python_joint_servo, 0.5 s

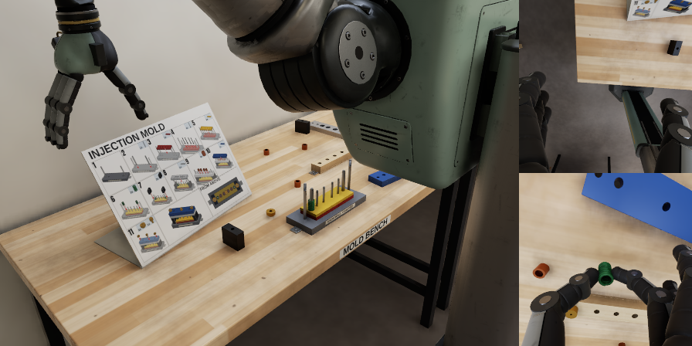R joints 87 67 -120 63 -60 16 -18, 470 -618 77, -1 5 -100, -30 95 5, 12, tips 0 -16 145, 23 81 143, 0 14 146, -23 77 145. L joints -15 136 22 119 -65 38 -126, 439 347 413, 0 0 -100, 0 -100 0, 126, tips 0 76 145, 23 -74 147, 0 -74 147, -23 -74 147. Torso joints 877. Base. Camera -246 626 655, 66 -60 -45, -69 -72 -4
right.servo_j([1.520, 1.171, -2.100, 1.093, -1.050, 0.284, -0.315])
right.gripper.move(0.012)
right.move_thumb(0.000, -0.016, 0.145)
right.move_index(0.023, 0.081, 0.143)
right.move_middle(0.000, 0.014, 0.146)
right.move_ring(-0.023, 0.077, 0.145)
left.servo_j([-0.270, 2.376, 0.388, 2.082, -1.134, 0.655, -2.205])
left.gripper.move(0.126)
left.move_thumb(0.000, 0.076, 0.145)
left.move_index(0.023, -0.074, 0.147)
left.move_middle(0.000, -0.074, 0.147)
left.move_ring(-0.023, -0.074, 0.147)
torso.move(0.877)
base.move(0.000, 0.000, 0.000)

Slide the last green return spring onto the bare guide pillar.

right.servo_j([1.720, 1.288, -2.084, 1.612, -1.213, 0.074, -0.312])
right.gripper.move(0.000)
right.move_thumb(0.000, -0.008, 0.142)
right.move_index(0.023, 0.078, 0.145)
right.move_middle(0.000, 0.002, 0.142)
right.move_ring(-0.023, 0.078, 0.145)
left.servo_j([-0.272, 2.377, 0.389, 2.080, -1.133, 0.655, -2.205])
